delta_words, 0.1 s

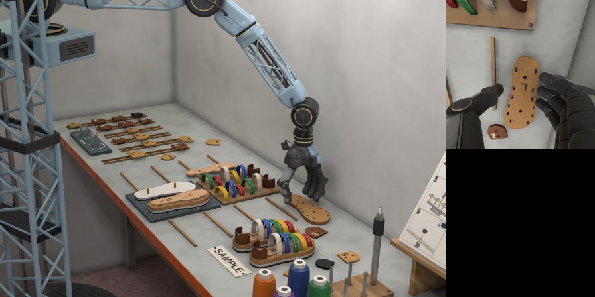R 255 976 2094, -1 100 1, 86 1 50, 68, tips 0 -47 176, 30 45 178, 0 45 178, -30 44 178. Base. Camera 1020, 0 36 93, 100 -1 0

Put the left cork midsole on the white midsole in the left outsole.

R right 9 away 5 tipright 1 open 1t500500500i500500500r500500500 B500500500
